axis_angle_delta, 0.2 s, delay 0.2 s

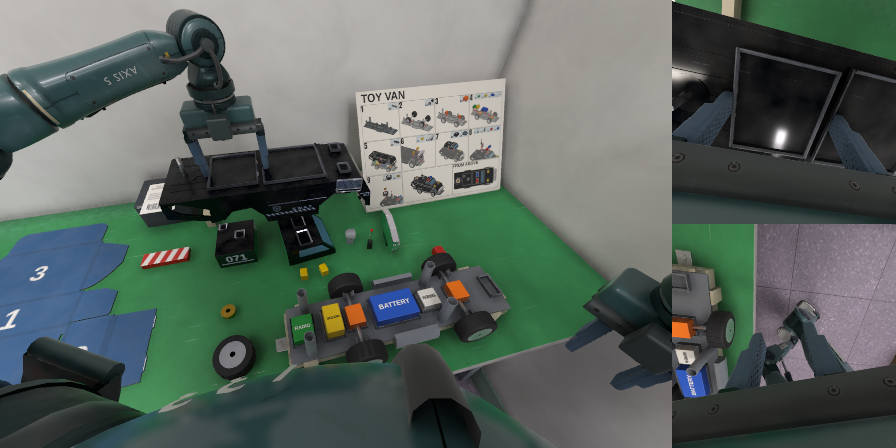R 304 -263 154, 1 0 -100, -66 -76 -1, 42. L 490 332 213, 1 1 -100, 49 -87 0, 102. Base. Head 16 46. Camera 107 22 512, 67 19 -72, 27 -96 0

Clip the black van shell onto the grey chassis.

right position: 0.0 0.0 0.0
left position: -6.8 -8.7 0.9; rotation: -0.92 0.40 -0.08 0.7; gripper: 9.3
base: 0.0 0.0 0.0
head: -0.1 0.0
